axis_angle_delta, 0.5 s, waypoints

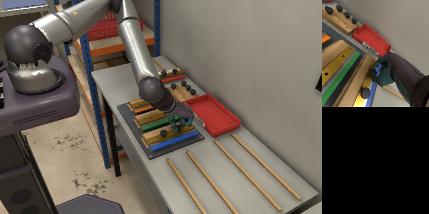R 465 -118 905, 0 0 -100, 100 0 0, 9, tips 8 30 125, 21 62 126, 6 45 69, -10 42 61, -22 40 56. Base. Camera 76 -731 1552, 36 71 -61, 89 -46 0

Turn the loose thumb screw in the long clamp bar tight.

position: 0.0 0.0 0.0; rotation: -0.52 0.85 -0.09 0.5; gripper: 1.5; thumb: 0.8 -0.5 0.0; index: -0.6 0.6 0.0; middle: 0.0 0.0 -0.1; ring: 0.0 0.0 -0.1; little: 0.0 0.0 -0.1
base: 0.0 0.0 0.0
